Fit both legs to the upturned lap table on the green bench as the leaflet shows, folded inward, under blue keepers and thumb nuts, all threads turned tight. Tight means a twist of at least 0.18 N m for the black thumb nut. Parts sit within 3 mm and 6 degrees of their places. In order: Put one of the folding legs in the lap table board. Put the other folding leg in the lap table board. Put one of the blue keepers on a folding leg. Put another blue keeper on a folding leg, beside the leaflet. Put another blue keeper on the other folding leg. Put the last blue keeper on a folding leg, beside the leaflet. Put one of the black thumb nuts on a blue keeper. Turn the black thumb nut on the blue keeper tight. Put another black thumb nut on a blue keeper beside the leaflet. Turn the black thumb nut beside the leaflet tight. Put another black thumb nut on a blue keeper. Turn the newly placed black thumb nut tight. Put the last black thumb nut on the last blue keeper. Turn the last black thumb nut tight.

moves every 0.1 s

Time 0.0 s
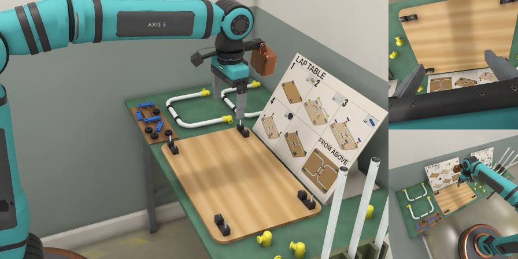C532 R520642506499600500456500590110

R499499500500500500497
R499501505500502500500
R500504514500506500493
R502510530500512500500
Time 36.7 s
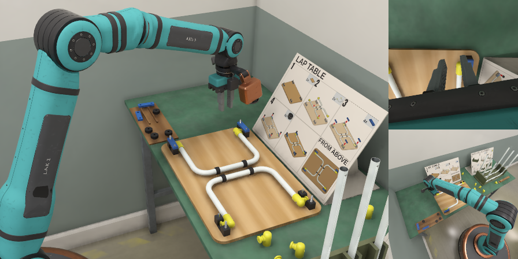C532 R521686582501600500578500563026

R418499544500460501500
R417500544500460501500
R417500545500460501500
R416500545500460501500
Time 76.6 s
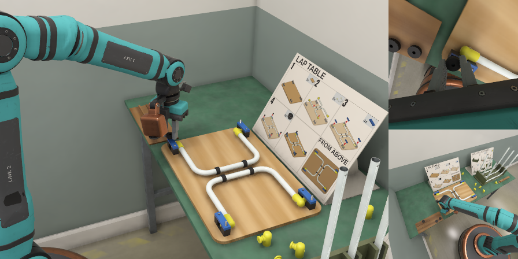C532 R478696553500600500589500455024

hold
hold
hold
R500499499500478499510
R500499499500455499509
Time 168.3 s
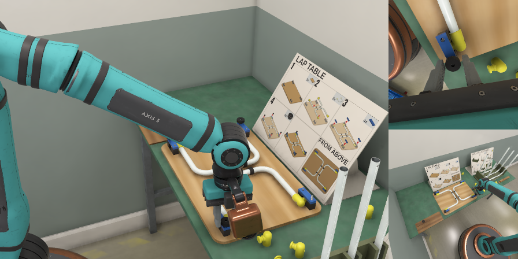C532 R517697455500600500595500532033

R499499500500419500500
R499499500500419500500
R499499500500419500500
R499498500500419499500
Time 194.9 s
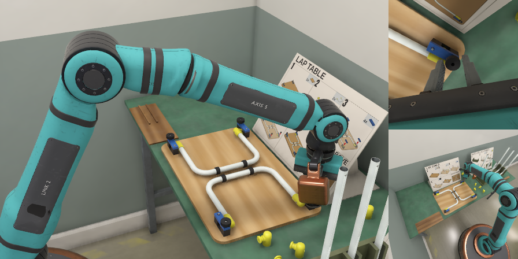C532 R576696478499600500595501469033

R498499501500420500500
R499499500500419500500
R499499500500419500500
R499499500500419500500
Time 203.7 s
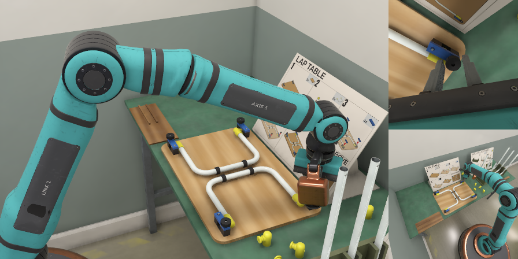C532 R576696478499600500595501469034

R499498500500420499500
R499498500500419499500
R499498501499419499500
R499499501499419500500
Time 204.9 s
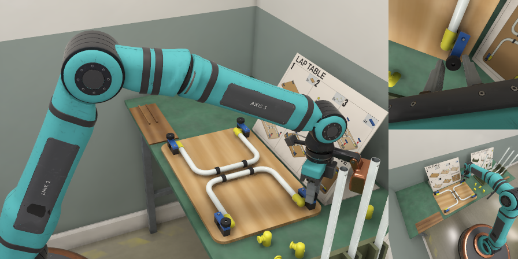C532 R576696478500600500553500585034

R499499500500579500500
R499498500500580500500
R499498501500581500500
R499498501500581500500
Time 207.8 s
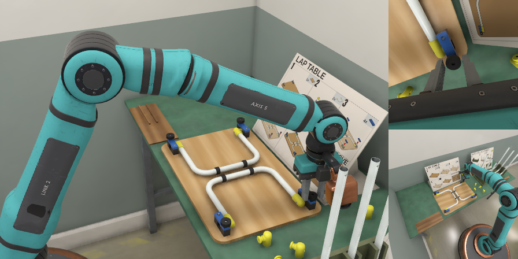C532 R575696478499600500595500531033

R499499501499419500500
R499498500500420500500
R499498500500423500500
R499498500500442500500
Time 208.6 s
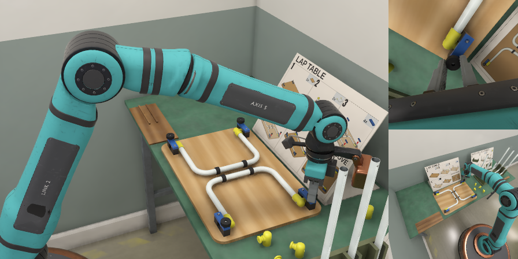C532 R576696478500600500544500590025

R499499500500575500500
R499499500500579500500
R499499500500580500500
R499499500500580500500
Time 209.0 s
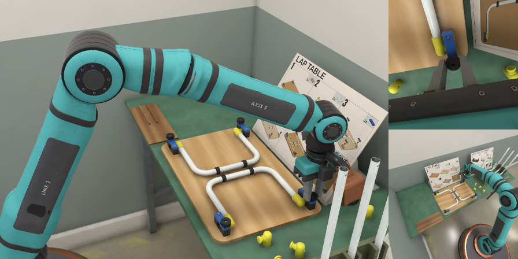C532 R576696478500600500595500530025

R499499500500580499500
R499499500500580499500
R499499500500580499500
R499499500500580500500
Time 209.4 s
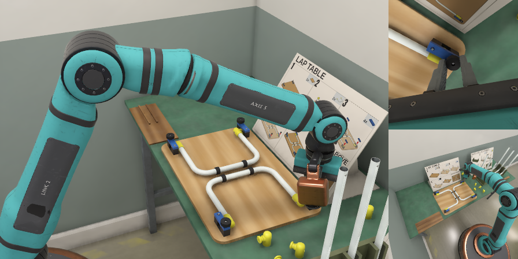C532 R575696478500600500587500451025

R499499500500577500500
R499499500500559500500
R499498500500534500510
R499498500500495500508
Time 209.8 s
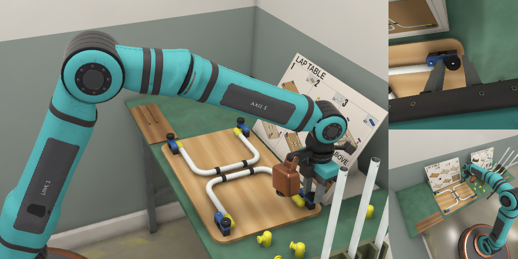C532 R575696478500600500545500411035

R499498500500462500500
R499498501500437500500
R499499501500426500500
R499499501499421500500
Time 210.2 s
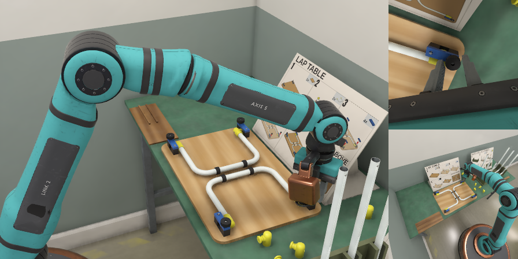C532 R575696478500600500581501442033

R499499500499420500500
R499498500500419500500
R499498500500419500500
R499498500500419500500
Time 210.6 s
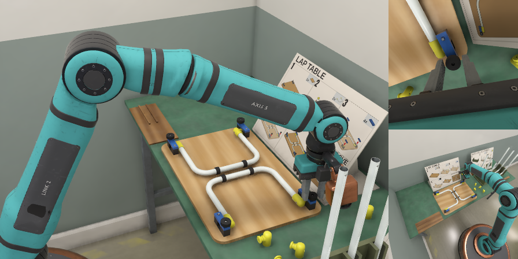C532 R576696478499600500595501531033

R499498501500420499500
R499498501500420499500
R499498501500423499500
R499499500500441500500
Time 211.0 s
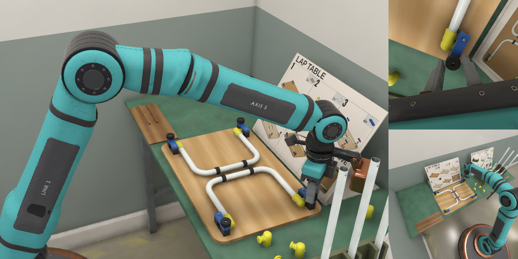C532 R576696478500600500543500590033

R499499500500467500467
R499499500500506500500
R499499500500539500500
R499499500500563500500
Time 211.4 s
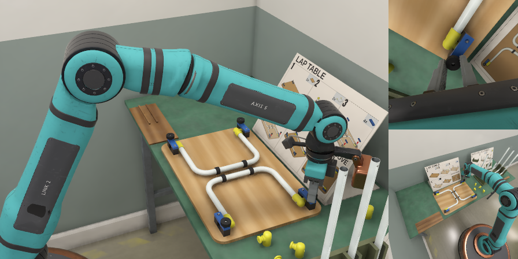C532 R576696478500600500545500590025

R499499500500575499500
R499499500500580499500
R499499500500581499500
R499499500500581499500
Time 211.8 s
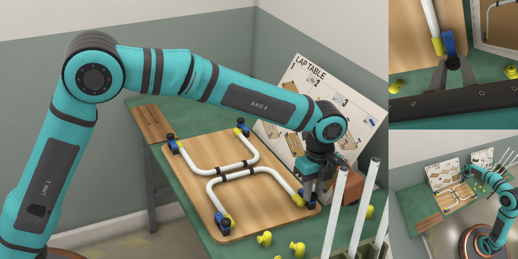C532 R576696478500600500596500530025

R499499500500581499500
R499499500500581499500
R499499500500581499500
R499499500500581500500
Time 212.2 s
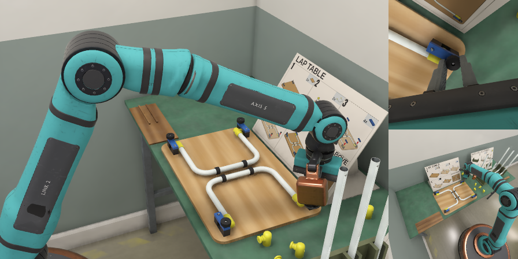C532 R575696478500600500586500449025

R499499500500578500500
R499498500500558500500
R499498500500535500500
hold
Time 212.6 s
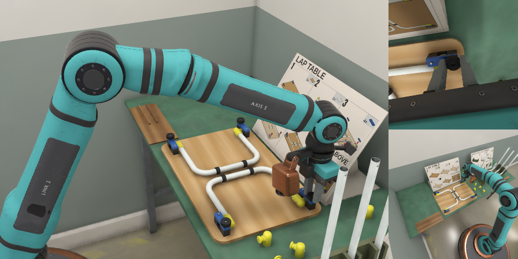C532 R575696478500600500543500410025

hold
hold
R499498500500501500500
hold
hold
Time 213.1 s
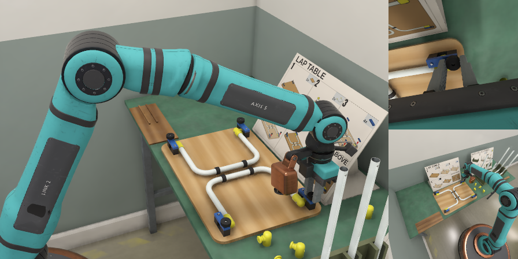C532 R575696478500600500541500409025

R499498500500477500510
R499498500500454500508
R499498500500433500500
R499499501500424500500
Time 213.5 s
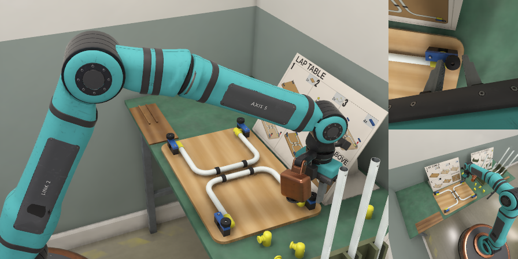C532 R575696478500600500575500434033

R499499501500421500500
R499499501500420500500
R499499501500420500500
R499498500500419499500
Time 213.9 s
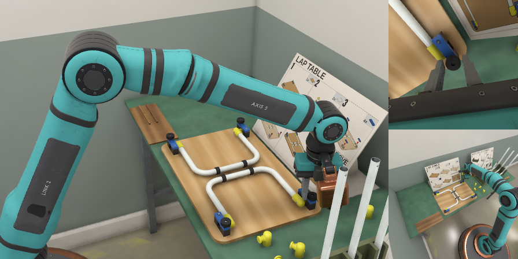C532 R576696478499600500599501510033

R499498500500419499500
R499498500500419499500
R499498500500420500500
R499499501500423500500
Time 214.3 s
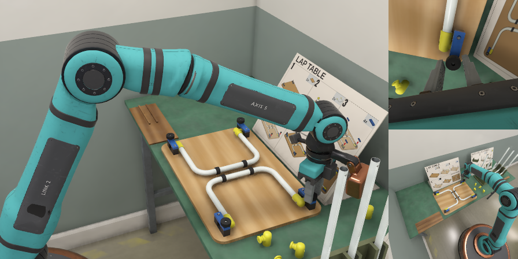C532 R576696478500600500568500574033

R499499501500442500500
R499499500500467499467
R499498500500505499500
R499498500500539499500
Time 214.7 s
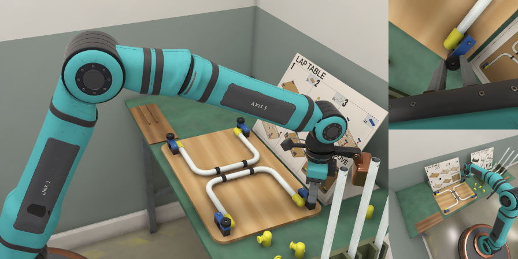C532 R576696478500600500531500595025

R499498500500563500500
R499498500500574500500
R499498500500579500500
R499498500500580499500
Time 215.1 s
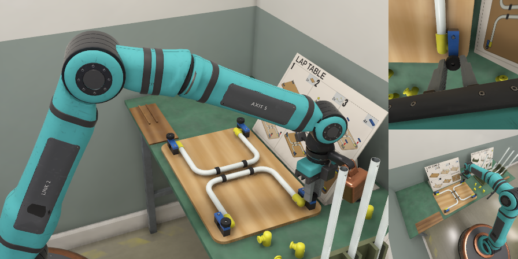C532 R576696478500600500581500558025

R499498500500580499500
R499498500500580499500
R499498500500580500500
R499498500500580500500
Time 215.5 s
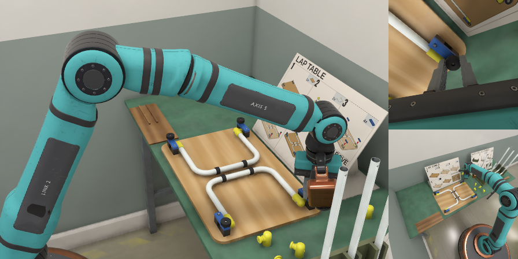C532 R575696478500600500595500470025

R499498500500580500500
R499498500500577500500
R499498500500559500500
R499498500500534500510
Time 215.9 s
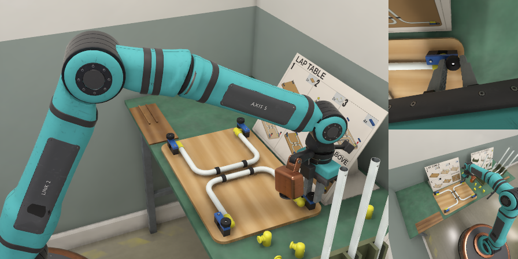C532 R575697478500600500550500413025

R499498500500496500509
R499498500500462500500
R499499501500438500500
R499499501500425500500
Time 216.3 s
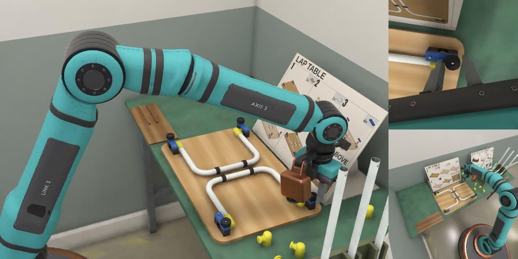C532 R575696478499600500575501434034

R499499501500421500500
R499498501500420499500
R499498500500420499500
R499498500500419499500
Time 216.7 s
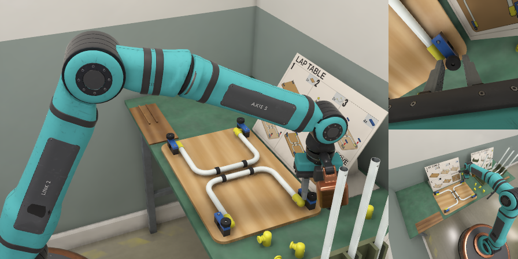C532 R576696478500600500600500510034

R499498500499419500500
R499499500499419500500
R499499501500419500500
R499499500500423500500
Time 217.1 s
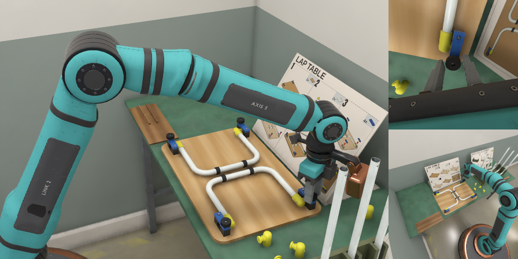C532 R576696478499600500559501580034

R499498500500442500500
R499498500500467499467
R499498500500506499500
R498498501500539499500
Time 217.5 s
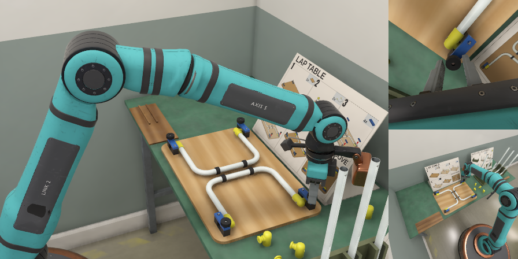C532 R576696478500600500531500595034

R498499500501563500500
R499499501501575500500
R499499500500579500500
R499499500500580500500
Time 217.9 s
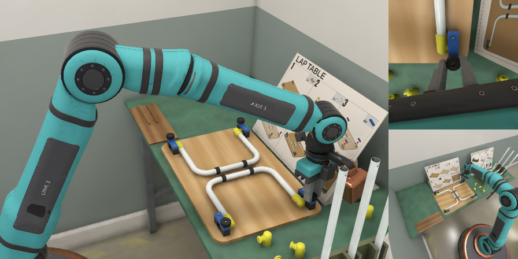C532 R575696478500600500587500549025

R499499500500581500500
R499499500500581500500
R499499500500581500500
R499499500500581500500
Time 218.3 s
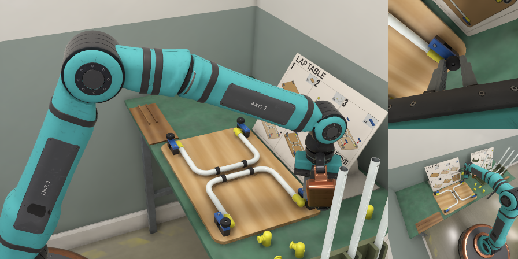C532 R575696478500600500595500468025

R499499500500581500500
R499499500500578500500
R499499500500558500500
R499499500500536500500
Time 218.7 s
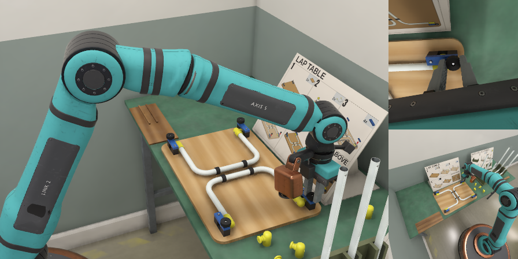C532 R576696478500600500548500413025

hold
hold
hold
hold
hold
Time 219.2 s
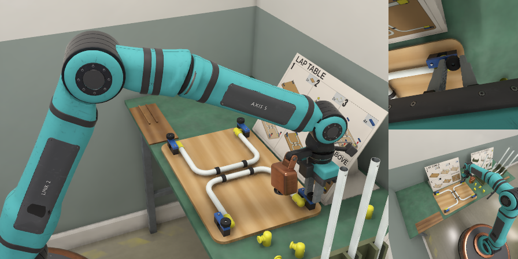C532 R576696478500600500540500409025

R499499500500477500510
R499499501500454500509
R499499501500433500500
R499498501500424500500
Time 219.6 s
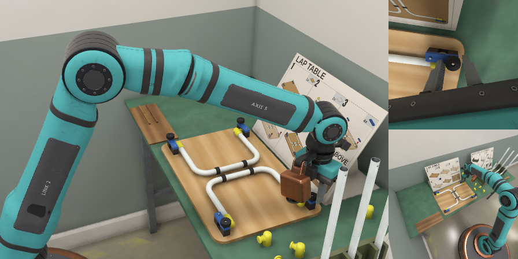C532 R576697478500600500575500434034

R499498501500421500500
R499498500500420500500
R499498500500419499500
R499498500500419499500
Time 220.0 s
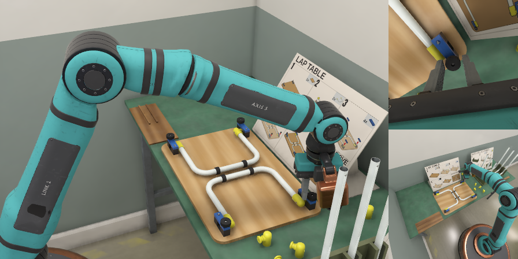C532 R576697478499600500599501510034

R498498500500419499500
R498498501499419500500
R498499501499419500500
R499499501500423500500
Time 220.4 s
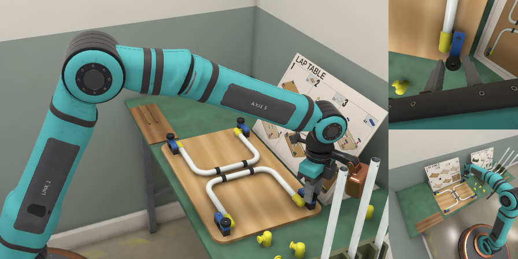C532 R575697478499600500559501580034

R499499500500442500500
R499498500500467500467
R499498500500506499500
R499498500500539499500
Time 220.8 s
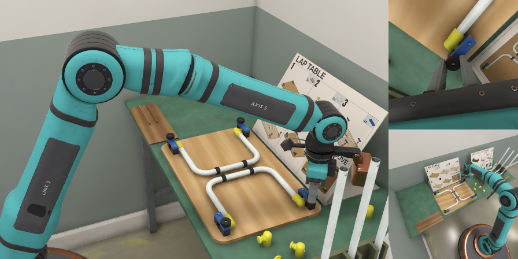C532 R575697478500600500531500595025

R499498500501563499500
R499498500501574499500
R499498500501578500500
R499498500500580500500
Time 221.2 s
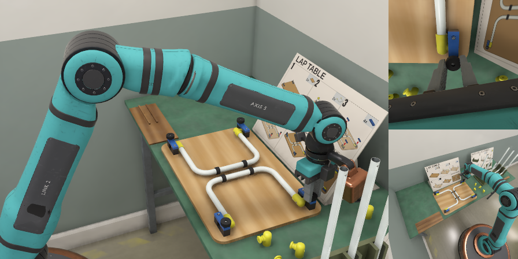C532 R575697478500600500587500550025

R499498500500580500500
R499498500500581500500
R499498500500580500500
R499498500500580500500
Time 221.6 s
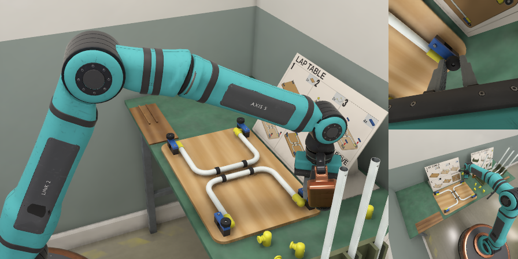C532 R576697478500600500595500470025

R499498500500580500500
R499498500500577500500
R499498500500559500500
R498498500500534500510
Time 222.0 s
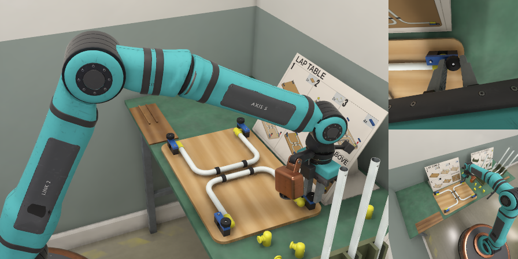C532 R576697478500600500550500413025

R498498500500496500508
R498498500500462500500
R499499501500438500500
R500499501500425500500
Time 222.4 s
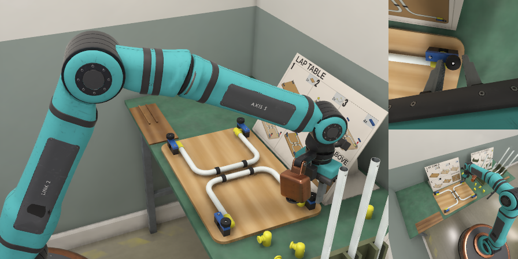C532 R575697478499600500568501427033

R499499501500421500500
R499498501500420499500
R499498500500419499500
R499498500500419499500
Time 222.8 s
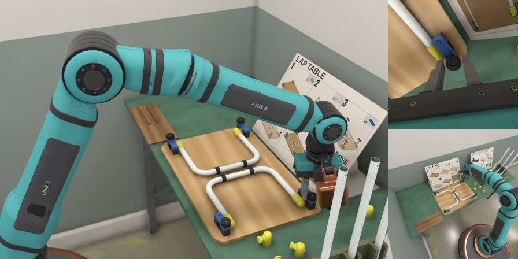C532 R575697478499600501599500510033

R499499500499419499500
R499499500499420499500
R499499501500420500500
R499498500500423500500
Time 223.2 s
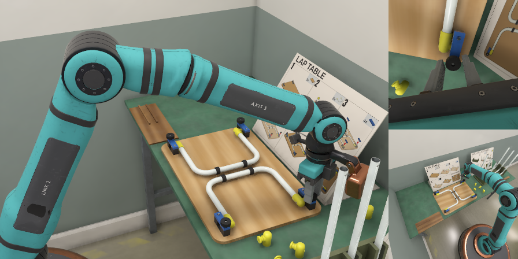C532 R575697478500600500560500580033

R499498500500441500500
R499498500500467500467
R499498500500505499500
R499499501500537500500
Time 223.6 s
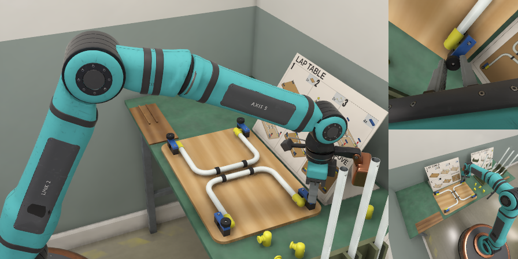C532 R575697478500600500531500595025

R499499500500560499500
R499499501500572500500
R499499500500576500500
R499499501500577500500
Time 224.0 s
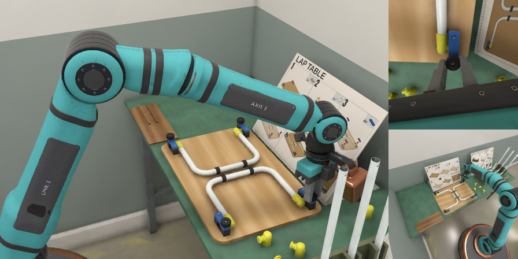C532 R575697478500600500585500552025

R499499501500578500500
R499499501500578499500
R499499501500578499500
R499499500500578499500
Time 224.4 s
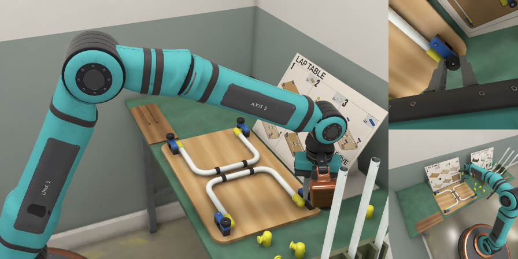C532 R575697478500600500597500475025

R499498500500578500500
R499498500501574500500
R499498500501556500500
hold
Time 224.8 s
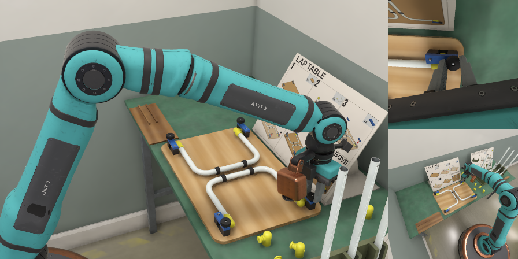C532 R576697478500600500557500418024

hold
R499498501500506500500
R499498500500499500500
hold
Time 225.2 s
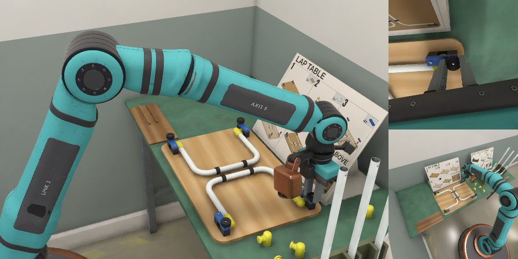C532 R576697478500600500551500414024

hold
hold
hold
R499498500500504500500
R499498500500508499500
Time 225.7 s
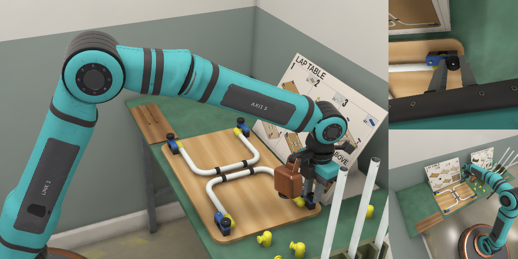C532 R576697478500600500552500415024

R499498500500509499500
hold
hold
hold
